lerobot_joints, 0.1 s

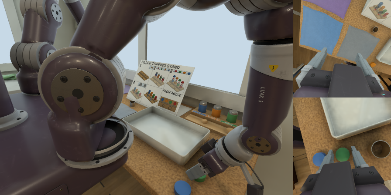R joints 40 32 41 98 46 36 -165, 321 -286 24, 6 50 -87, 99 -14 -2, 58. L joints 40 26 -12 117 3 44 -32, 361 432 246, 8 2 -100, 18 -98 0, 94. Torso joints 710. Base. Camera -31 -401 393, 67 65 -37, 70 -71 2
{"right_j1.pos": 40.1, "right_j2.pos": 32.3, "right_j3.pos": 41.0, "right_j4.pos": 97.7, "right_j5.pos": 45.6, "right_j6.pos": 35.7, "right_j7.pos": -165.4, "right_grip.pos": 62, "left_j1.pos": 40.4, "left_j2.pos": 26.3, "left_j3.pos": -12.3, "left_j4.pos": 117.1, "left_j5.pos": 3.4, "left_j6.pos": 44.5, "left_j7.pos": -32.5, "left_grip.pos": 100, "t1.pos": 710.1, "forward.pos": 0.0, "left.pos": 0.0, "turn_left.pos": 0.0}

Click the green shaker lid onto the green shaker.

{"right_j1.pos": 39.9, "right_j2.pos": 33.4, "right_j3.pos": 40.6, "right_j4.pos": 98.1, "right_j5.pos": 47.6, "right_j6.pos": 34.9, "right_j7.pos": -167.7, "right_grip.pos": 62, "left_j1.pos": 40.4, "left_j2.pos": 26.3, "left_j3.pos": -12.3, "left_j4.pos": 117.2, "left_j5.pos": 3.4, "left_j6.pos": 44.5, "left_j7.pos": -32.6, "left_grip.pos": 100, "t1.pos": 710.1, "forward.pos": 0.0, "left.pos": 0.0, "turn_left.pos": 0.0}
